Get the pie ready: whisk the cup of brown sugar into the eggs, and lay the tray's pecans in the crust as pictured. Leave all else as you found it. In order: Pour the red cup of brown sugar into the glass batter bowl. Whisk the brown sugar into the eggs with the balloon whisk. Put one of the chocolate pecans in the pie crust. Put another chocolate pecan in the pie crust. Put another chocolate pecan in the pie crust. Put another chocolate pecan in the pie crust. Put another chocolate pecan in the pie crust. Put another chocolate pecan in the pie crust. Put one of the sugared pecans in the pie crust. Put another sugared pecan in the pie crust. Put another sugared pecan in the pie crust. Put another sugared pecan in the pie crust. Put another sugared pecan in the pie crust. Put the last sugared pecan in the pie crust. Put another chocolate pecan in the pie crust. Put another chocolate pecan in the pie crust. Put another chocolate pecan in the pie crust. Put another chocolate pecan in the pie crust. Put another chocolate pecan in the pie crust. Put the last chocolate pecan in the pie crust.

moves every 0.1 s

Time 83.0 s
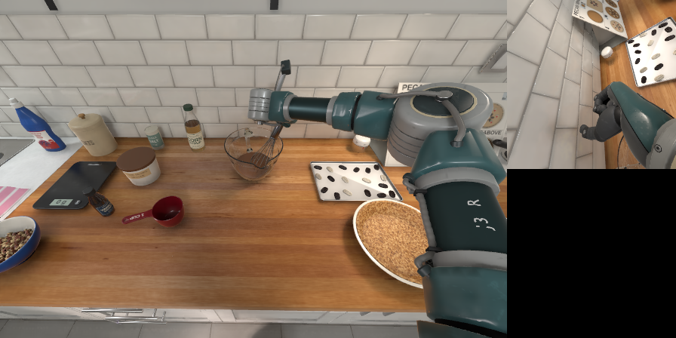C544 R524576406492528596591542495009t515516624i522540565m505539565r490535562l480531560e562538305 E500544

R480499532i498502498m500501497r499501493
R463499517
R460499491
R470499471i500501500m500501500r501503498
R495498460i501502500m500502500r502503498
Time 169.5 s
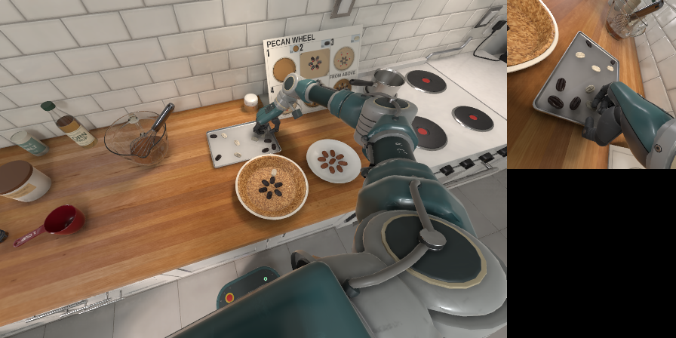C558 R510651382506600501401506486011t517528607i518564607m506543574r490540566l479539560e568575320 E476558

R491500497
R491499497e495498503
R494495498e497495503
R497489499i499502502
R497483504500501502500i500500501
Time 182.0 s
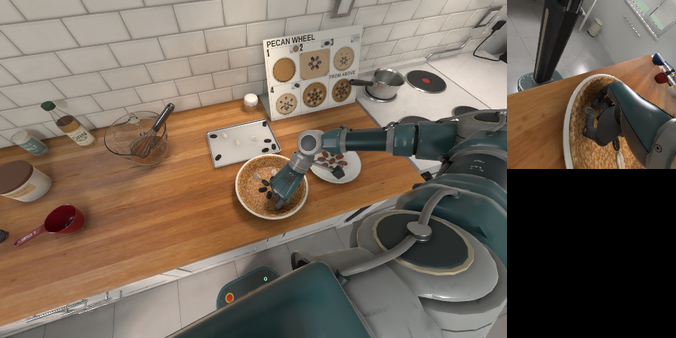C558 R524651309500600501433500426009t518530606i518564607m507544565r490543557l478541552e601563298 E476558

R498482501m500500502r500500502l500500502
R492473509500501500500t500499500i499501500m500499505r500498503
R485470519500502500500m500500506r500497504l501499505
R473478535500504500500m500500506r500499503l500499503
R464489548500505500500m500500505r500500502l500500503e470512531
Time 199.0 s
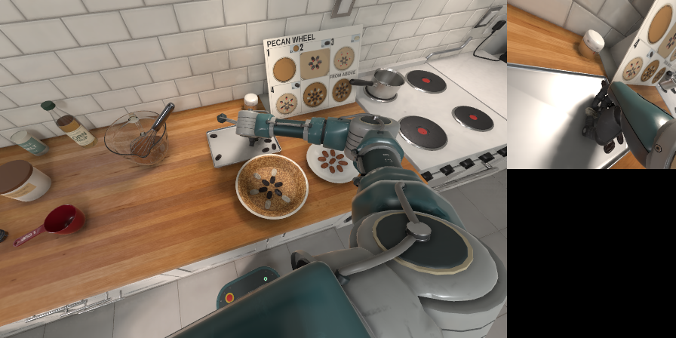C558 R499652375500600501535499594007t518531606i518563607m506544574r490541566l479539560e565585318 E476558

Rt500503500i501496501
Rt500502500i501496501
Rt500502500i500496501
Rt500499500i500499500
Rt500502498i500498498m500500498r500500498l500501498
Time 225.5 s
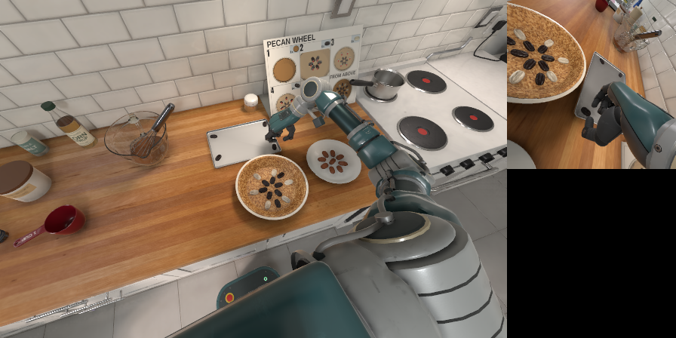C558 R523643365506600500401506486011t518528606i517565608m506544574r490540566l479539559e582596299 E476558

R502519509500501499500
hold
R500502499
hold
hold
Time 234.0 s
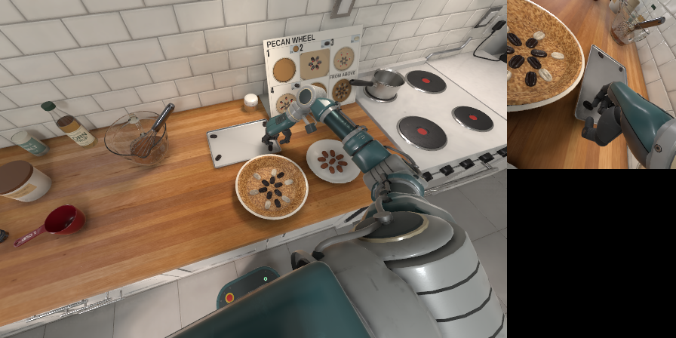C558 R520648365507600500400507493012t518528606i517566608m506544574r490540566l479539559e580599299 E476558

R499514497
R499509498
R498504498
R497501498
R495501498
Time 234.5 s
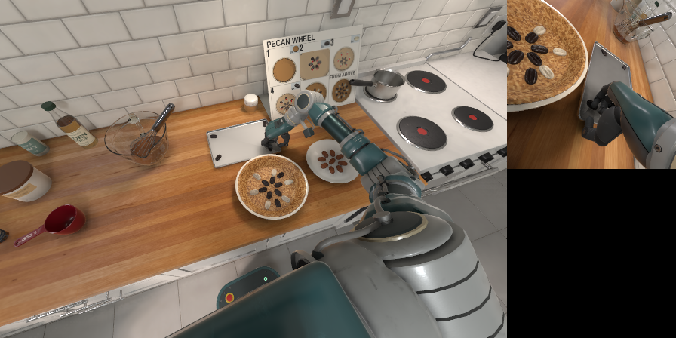C558 R519651364507600500400507493011t518528606i518565607m506544574r490540566l479539559e579600298 E476558

R494501498i500501501
R492501498
R491501497
R491501497i499502502
R491501497
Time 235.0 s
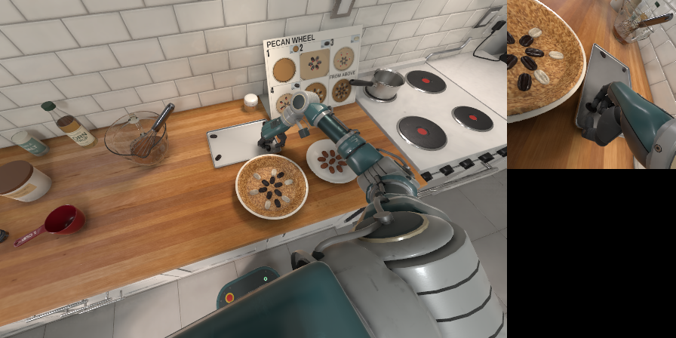C558 R516651364507600500400507493011t518528606i518564607m506544574r490540566l479539559e578601299 E476558

R491501497i499503502
R491500497i499503502
R494495498
R496489499i499503502
R496482504500500502500i500500499
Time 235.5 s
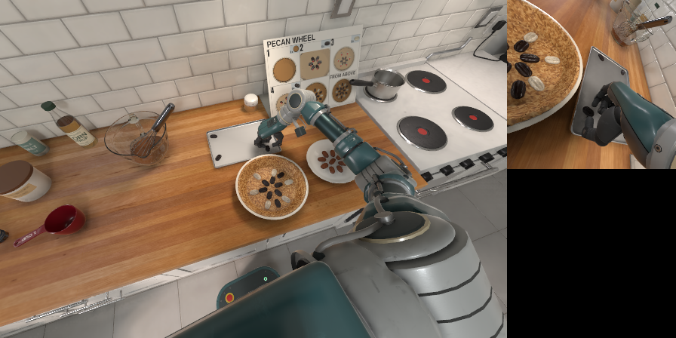C558 R513649364507600500400507493012t518528606i517567609m506544574r490540566l479539559e576601299 E476558

R493482509499500503500i500499499
R491489513499500504500
R490496515500500505500
R493500509i500499500
hold
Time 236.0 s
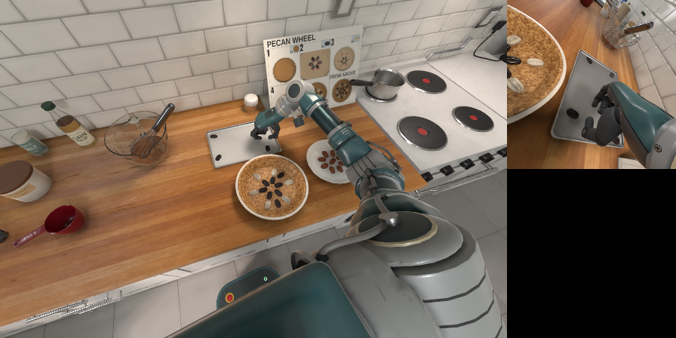C558 R509645370500600499400500493012t518528606i517566608m506544574r490540566l479539559e571601303 E476558

hold
hold
R502503493
R504508486
R505514483500501501500
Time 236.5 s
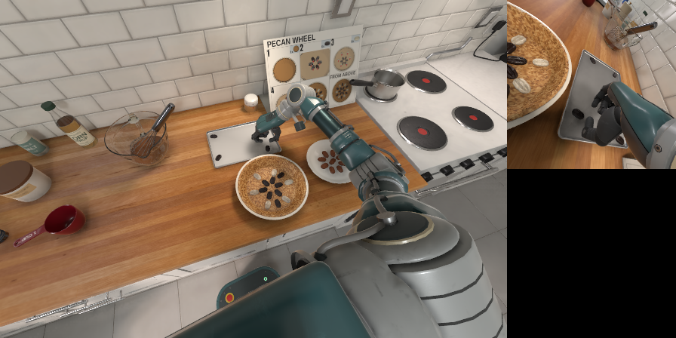C558 R510647366500600500400500493012t518528606i517566608m506544574r490540566l479539559e573601301 E476558

R504516485
R502515490
R500512496
hold
R499502499
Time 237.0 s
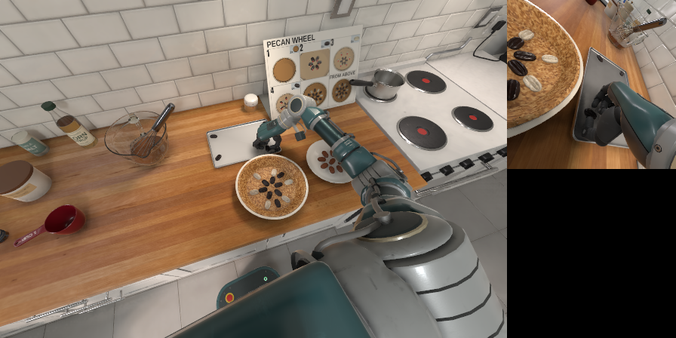C558 R511653364499600499400499494011t518528606i518565607m506544574r490540566l479539559e575604298 E476558

hold
hold
Rt500505501i501496501
hold
Rt500504500i501496500
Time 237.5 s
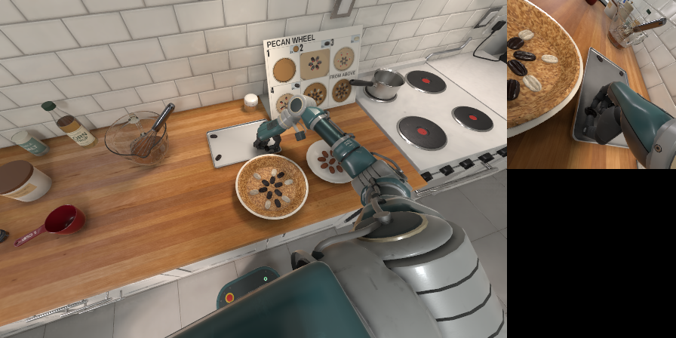C558 R511653364499600500400499494006t518532607i518562608m506544574r490540566l479539559e575604298 E476558

Rt500502500i500495500
Rt500498500i500499500
R500501498t500500499i500498499m500500499r500500499l500500499
Rt500502498i500498498m500500497r500500497l500500497
Rt500503499i500497499
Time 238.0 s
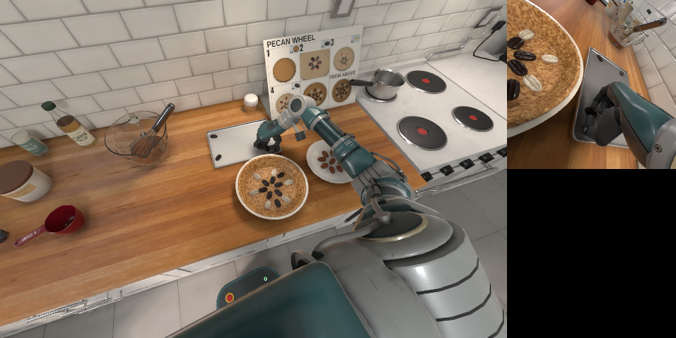C558 R511653364499600499400499494005t518532606i518560607m507544573r490540564l478539558e575604298 E476558

Rm500500497r500500497
Rm500500497r500500497l501501498
Rm500500497l501501498
Rm500500497r500500497l501501498
Rm500500497r500501498l500500498
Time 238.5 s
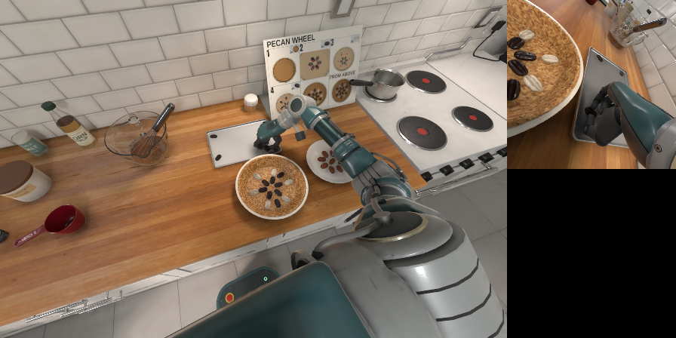C558 R511653364499600500400499494004t518533606i518560607m507544568r491540560l479541554e575604298 E476558

R500497498
R500489498m500501497r499501498l500501498
R500478498501499500500t500503499i501495499
R500467496501497500500
R504466486502490500500
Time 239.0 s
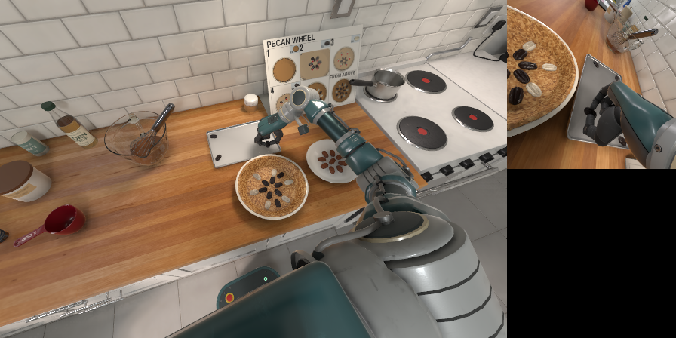C558 R511646363500600500400500492004t518533606i518559608m507545564r490541558l479542552e577601299 E476558

R508472472503480501500
R512482461505472502500
R514492456505467502500
R515498455505466503500
R515500455505466504500
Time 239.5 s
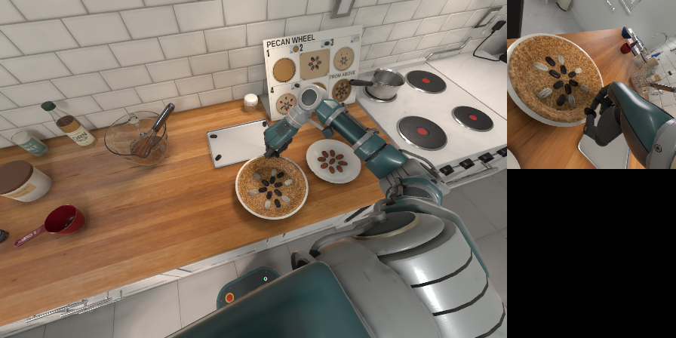C558 R518637344493599509418499443004t518533607i518559608m507545564r490541557l479542552e587596294 E476558

R515500455505466504500
R515500454504465504500
R514502455503466505500
R514504456502467505500
R512512463501472505500
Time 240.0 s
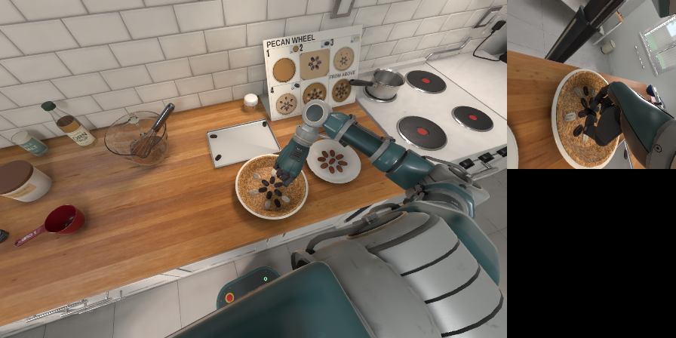C558 R525638322479597508464500407004t518533607i518559608m507545564r490541557l479542552e597591287 E476558

R508524474501480503500
R504529485500489502500
R501524493500495501500
R500515497
hold
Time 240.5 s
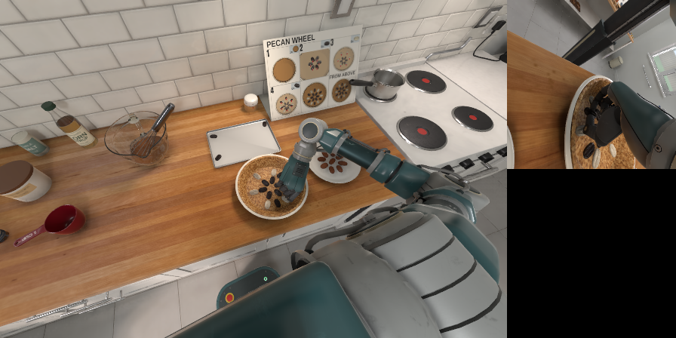C558 R526649316475597505478500402004t518533607i518559608m507545564r490541557l479542552e597593283 E476558

hold
hold
R500500499t500502499i500498498
R501501499t501500500i500499500
R501501499t500499500i500501500
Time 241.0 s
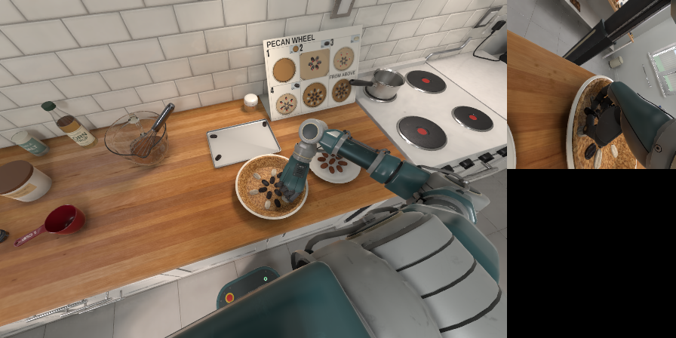C558 R527650316475597505478500402004t518533607i518559608m507545564r490541557l479542552e597593283 E476558

Rt500498500i500502500
Rt500497501i500503500
R499497499t499496500i499506500m500499503r500500502l500499502
R499491499m500500506l500498503
R499483501500501500500t500499499m500500506r500499506l500499502
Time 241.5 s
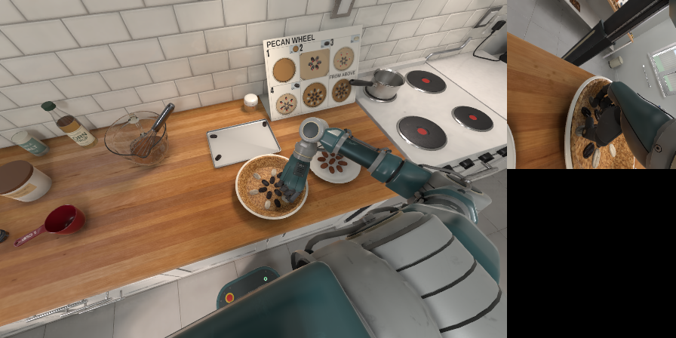C558 R527647316475597505478500402012t517528607i517566608m507544568r490541559l478540554e598593284 E476558

R498476510501505500500m500500506l501498503
R496473521502510501500r500500504l501498503
R494481537502517503500m500499503r500500502
R492490551503523505500r500500502l500500502
R490497559504526505500r500500502
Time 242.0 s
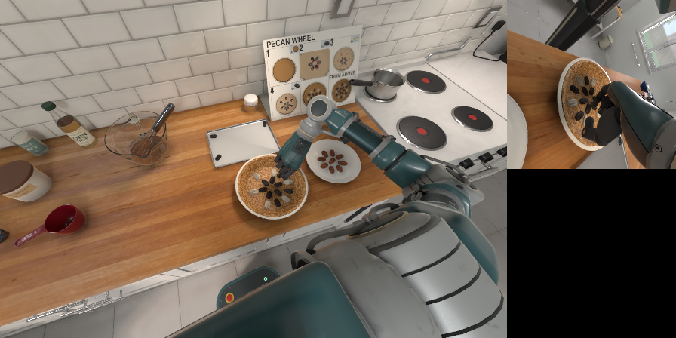C558 R524638335474595515452501412011t518528606i517566608m507543574r490540565l479538558e596592287 E476558

R490498561505527504500
R489499561506528504500l500501501
R489499562507528504500
R489500562507528503500
R489500562507529502500
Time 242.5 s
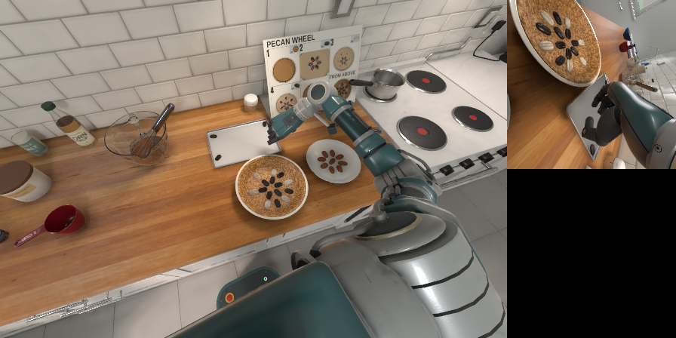C558 R520638364479592533419503441011t518528606i517566608m507543574r490540566l478539559e585598295 E476558

R489499562507529501500
R490499561507528501500
R491503555507525501500
R492509546507522500500
R494516530505515500500
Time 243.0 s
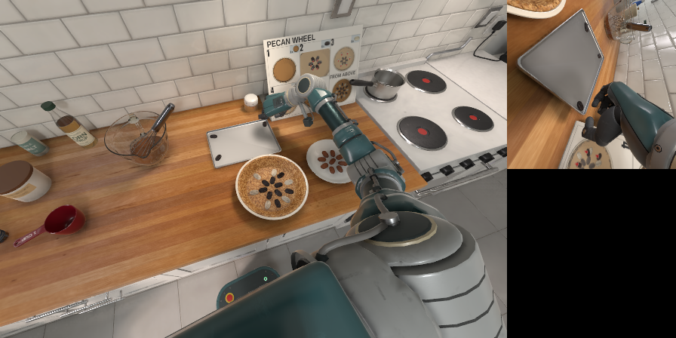C558 R515641396498588548401505486011t518528606i517566608m507543574r490540566l478539559e572601303 E476558

R496520514503508500500
R498515504
hold
hold
hold
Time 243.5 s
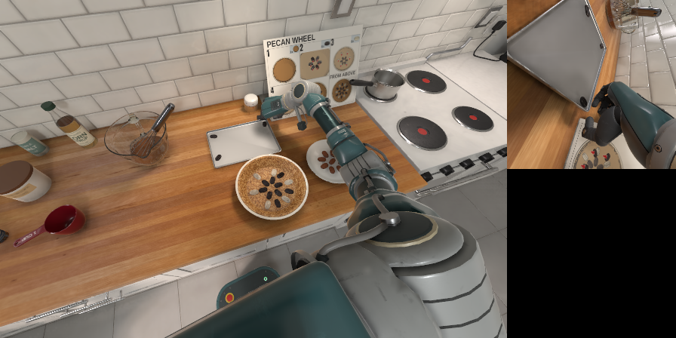C558 R515646399500587550401505490011t518528606i517566608m507543574r490540566l478539559e568602304 E476558

R499506498
R499512497501500499500
R499514497
R499509498
R498504498
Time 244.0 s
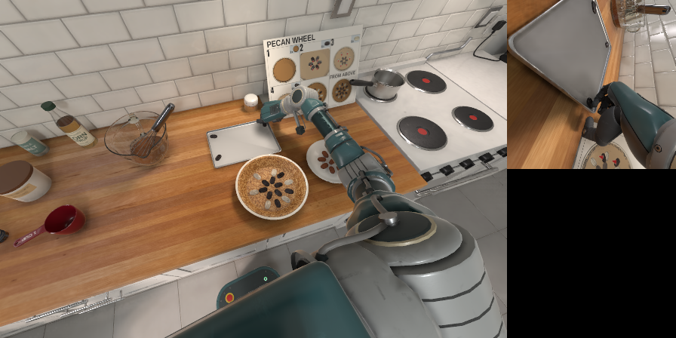C558 R515650398500586550401506490011t518528606i517566608m507543574r490540566l478539559e567604303 E476558

R497502497
R495502496
R494502495
R492501495
R491501495i500501501
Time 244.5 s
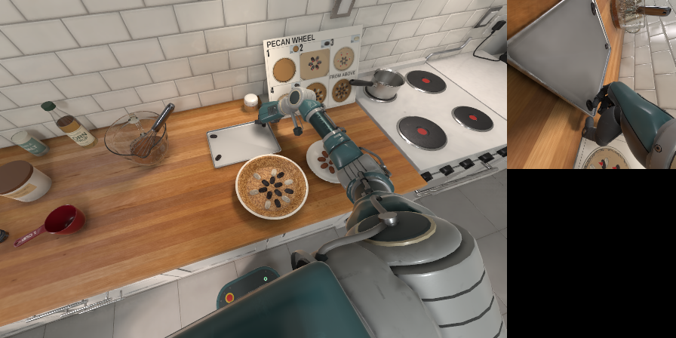C558 R512651397500586551401506491011t518528606i518565607m507543574r490540566l478539559e566605303 E476558

R490501494
R489501494500500500500
R489501494
R490501494
R490501494i500502501
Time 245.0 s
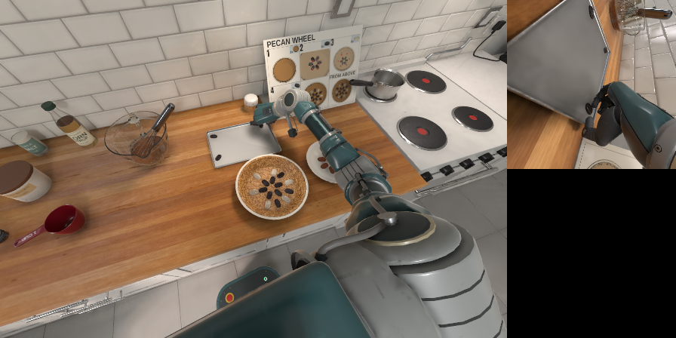C558 R508651396500586551401506491010t518528606i518565607m507543574r490540566l478539559e565606303 E476558

R490501494
R490501494i499503501
R491500495i499503502
R494495496
R497489498499500500500
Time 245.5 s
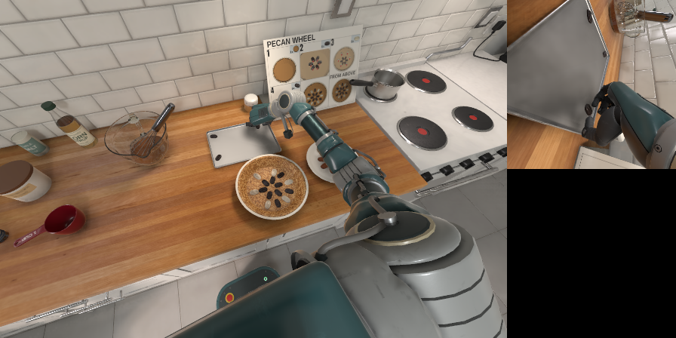C558 R504650394500586550401506491012t518528606i517567609m507543574r490540566l478539559e564606302 E476558

R498483501494501500500i500499499
R497483504488502500500
R494489508481503500500
R493495510477504501500
R493498511477504501500i500499500
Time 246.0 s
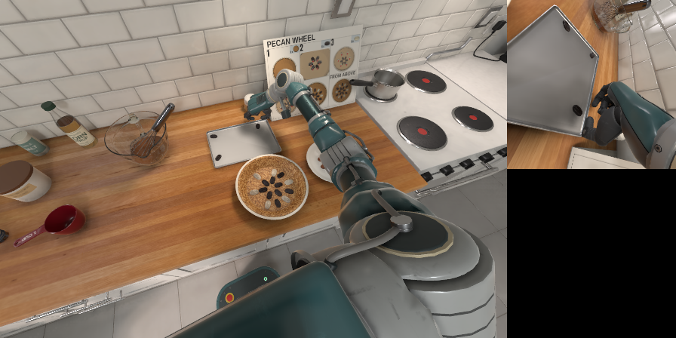C558 R501645397501597524400503494011t518528606i517566608m507543574r490540566l478539559e555599312 E476558

R495499509479504501500
R496499506483503501500
R497499503487503501500
R498499500493502500500
hold
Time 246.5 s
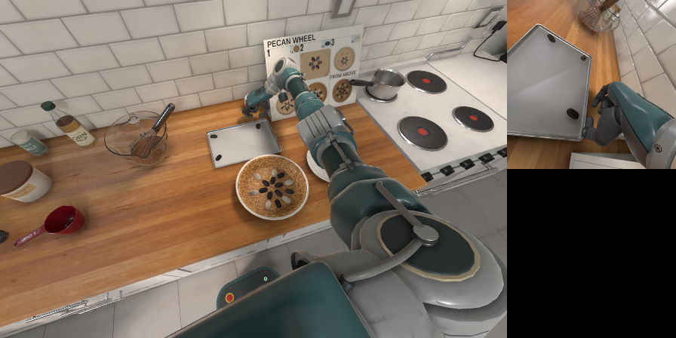C558 R500645399500600500400500498011t518528606i517566608m507543574r490540566l478539559e539584323 E476558

R500499497500500500500
hold
hold
hold
hold
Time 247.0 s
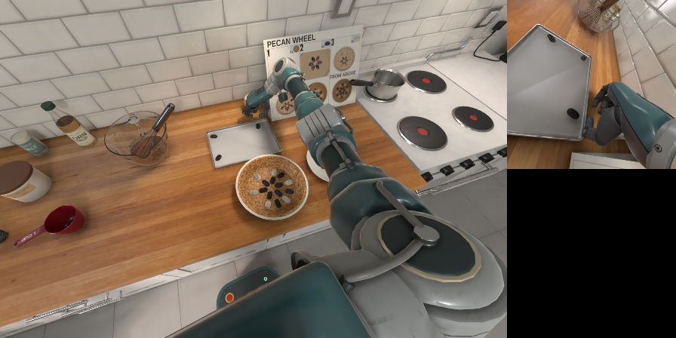C558 R500645399500600500400500498011t518528606i517566608m507543574r490540566l478539559e538584324 E476558

hold
R500498496
hold
hold
hold
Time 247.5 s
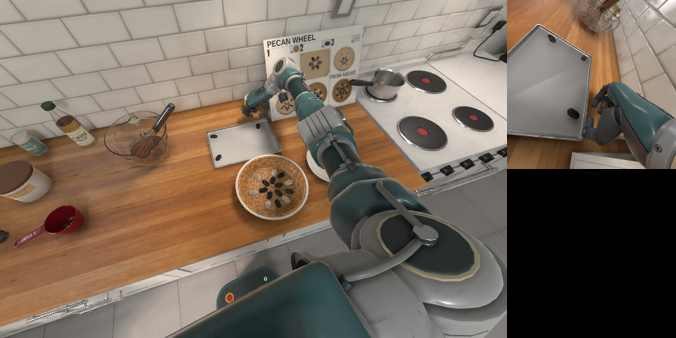C558 R500645399500600500400500498011t518528606i517566608m507543574r490540566l478539559e539585324 E476558

R501504491500501500500
R502509486500503500500
R504515484500503500500
R503516488500503500500
R501515492
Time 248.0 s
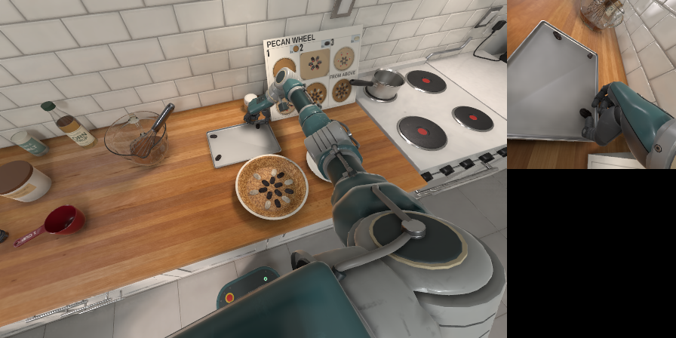C558 R501651394500600499400500502011t518528606i517566608m507543574r490540566l478539559e545593319 E476558

R500511496
R499505497
hold
R500501497
Ri500501501
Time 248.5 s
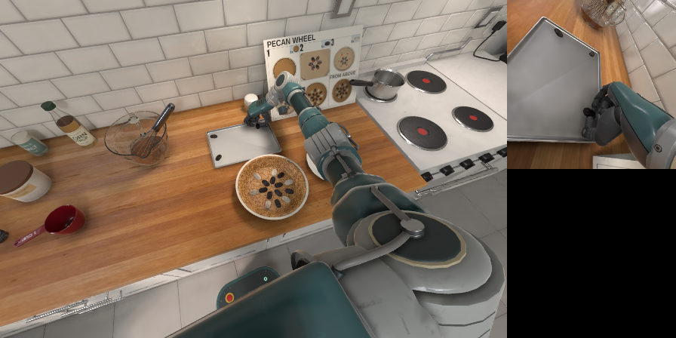C558 R501653394500600500400500502011t518528606i518565607m507543574r490540566l478539559e545594318 E476558

Rt500502500i500498501
Rt500504501i501496501
Rt500504500
Rt500504500i501496500
Ri500495500
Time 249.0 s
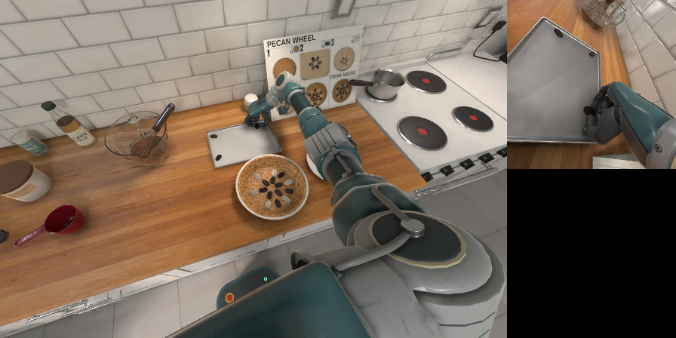C558 R501653394500600500400500502004t518533606i519561607m507543574r490540566l478539559e545594319 E476558

Rt500499500i499500500
Rt500500499i500498499m500500499r500500499
Rt500502498i500498498m500500497r500500497l501500497
hold
Rt500503499i500497500m500500497r500500497
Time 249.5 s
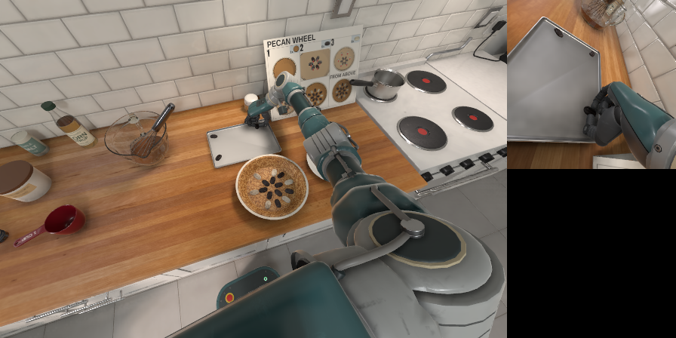C558 R501653394500600500400500502004t518533605i518560607m507543571r490540563l479539557e544594318 E476558

Rm500500497r500500497l501501498
Rm500500497l501501498
Rm500500497r500500497l500500498
R500500498m500500497r500500497l500500498
R500493498
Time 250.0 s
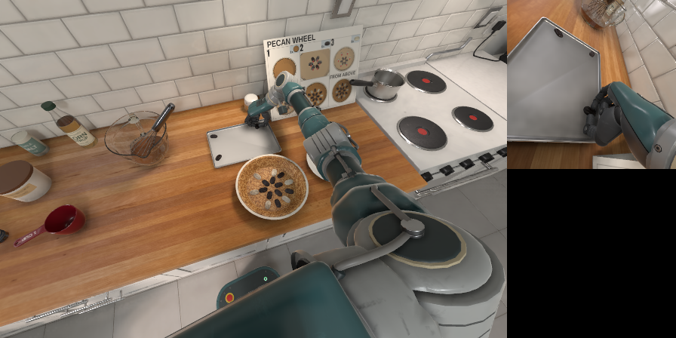C558 R501653394500600499400500502003t518533606i518560607m507543566r490540559l479540553e544594319 E476558

R500483497m500501498r500501498l500501499
R500470494501499500500t500503499i501495498l500501499
R501464488501498500500
R503469472503496500500r500501499e534510486
R504479456505494500500t500503499
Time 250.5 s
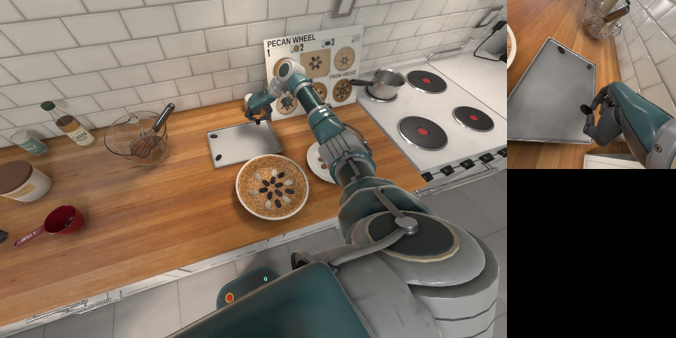C558 R502639386500600503400500498003t518533606i518558607m507544565r490541558l478541552e554595315 E476558

R506490442506491500500
R506495435507490501500
R506499431507489501500
R506500431507489502500
R506502432507489502500
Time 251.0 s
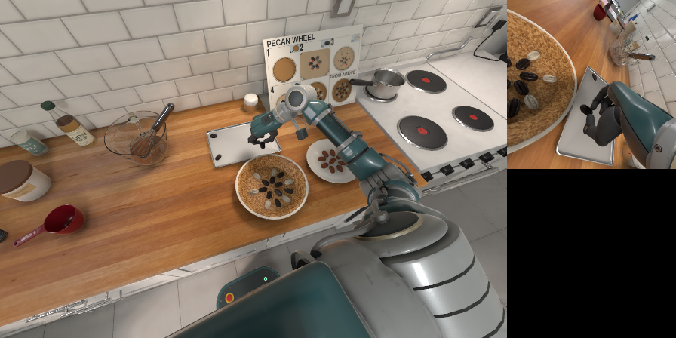C558 R505637355497599517402500481003t518533606i518558607m507544565r490542557l478541552e579603296 E476558

R506506434506489502500
R505515448505491501500
R503526466503494501500
R501529483
R500524493t500502499i500498500r500500501
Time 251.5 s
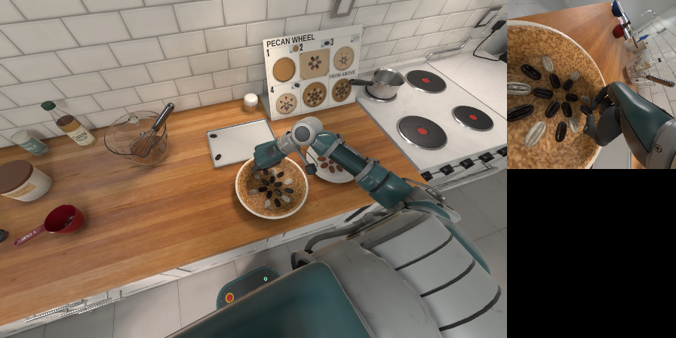C558 R507647336493597523404500470003t518533606i518558607m507544565r490542557l478541552e591604280 E476558

R500514498m500500501l500500501
Ri500498499m500500502r500500502l500499502
hold
R499499499m500500502
Rr500500501
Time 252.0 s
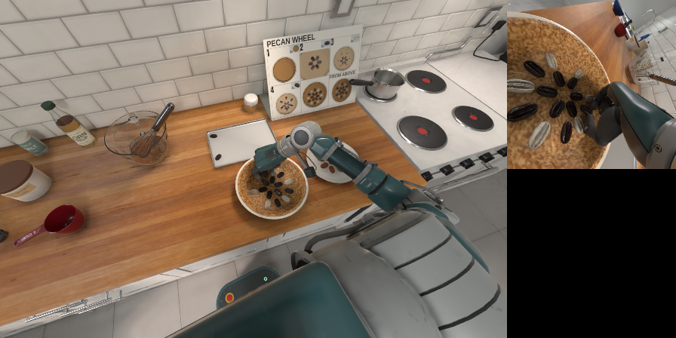C558 R507649336493597523404500470003t518533606i518558608m507544567r490542560l478540554e591605279 E476558

R499500501t500501500i500499500m499500500
R499501502t500499500i500501500m500500499r500500499
R499500502r500500499
Rt500498500i500502500
R499499499501499500500t500494500i499507500m500500503r500500502l500500502
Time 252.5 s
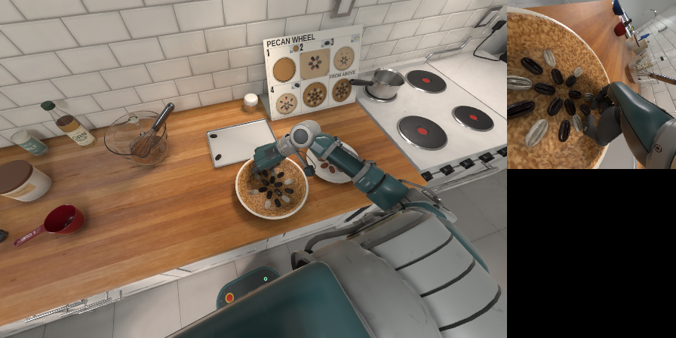C558 R507649337493597523404500470004t518532606i518559608m507544567r490542559l478540554e590605280 E476558

Rt500495500i499507500m500499505r500498503l501499503
R499494498500500500500m500500505r500498504
R499486499m500500504l501499503
R493477502499505500500r500500502l500500502
R485471505498511500500m500500502r500500502
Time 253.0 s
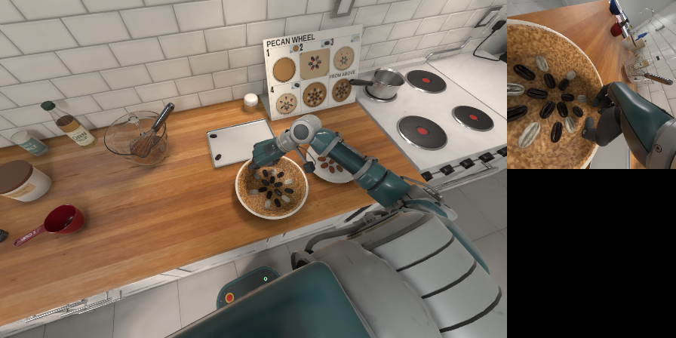C558 R506645338493597522404500472012t518527606i517566608m507544573r490540564l479539558e590604281 E476558

R473477510496519499500l500500501e479511513
R462488514494527499500r500500502
R455496517493532500500
R453499518493534501500
R453500518493534502500
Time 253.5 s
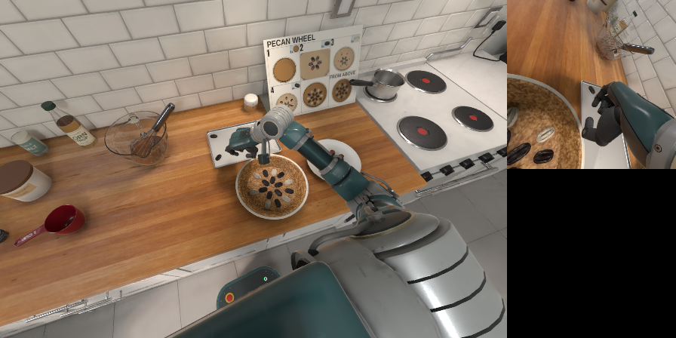C558 R488639345502599512402500519012t518527606i517566608m507544574r491540566l479539559e573613289 E476558

R453500518493534503500
R456502517494533503500
R460506514495530503500
R472513509497521502500
R484520505499512501500
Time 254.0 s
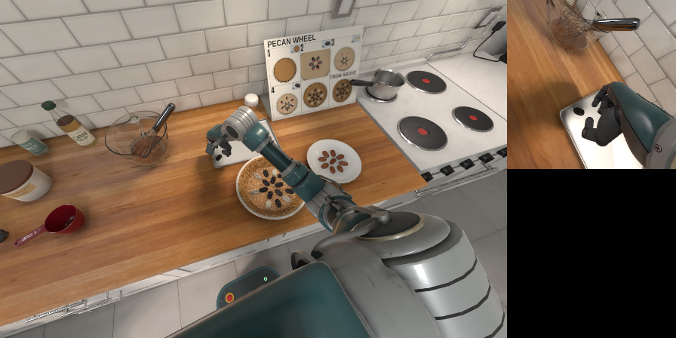C558 R467642353501600500426501567012t518527606i517566608m507544574r491540566l479539559e549621291 E476558

R495518501500505501500
R499510499
hold
hold
hold
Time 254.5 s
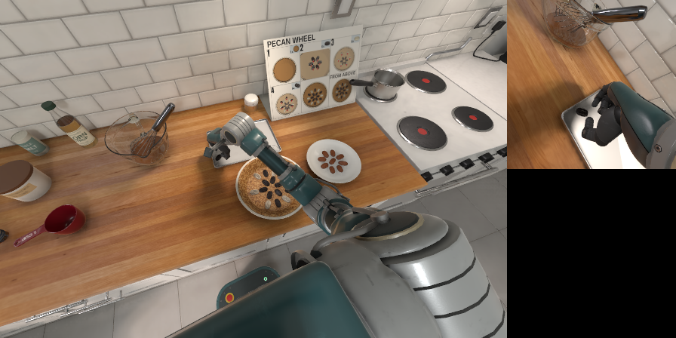C558 R466646353500600500427500569012t518527606i517566608m507544574r491540566l479539559e547622290 E476558

hold
hold
R499500500
hold
hold
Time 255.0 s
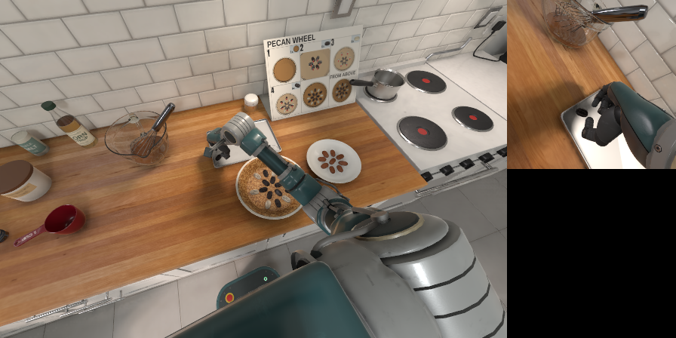C558 R466646354500600500427500569012t518527606i517566608m507544574r491540566l479539559e547622290 E476558

hold
R498507497
R497515496
R498518497
R499514498
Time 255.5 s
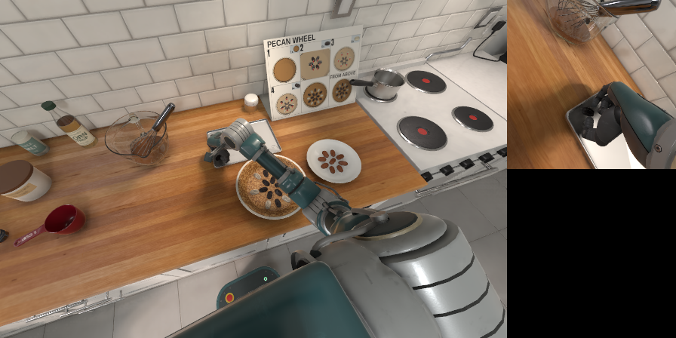C558 R465652353500600500427500569012t518527606i517566608m507544574r491540566l479539559e547623288 E476558

R500508499500500500500
hold
hold
Rt500503500i500498500
Rt500505500i501496500
